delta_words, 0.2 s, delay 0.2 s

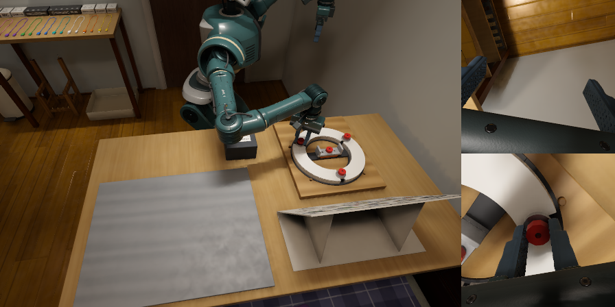R 283 723 695, 0 100 0, -89 0 46, 25. L 395 526 1170, 0 100 0, 27 0 96, 110. Base. Camera 792, 1 76 65, 100 -1 0

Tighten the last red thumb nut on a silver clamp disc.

R right 0 cw 23 close 24 L right 0 B500500500
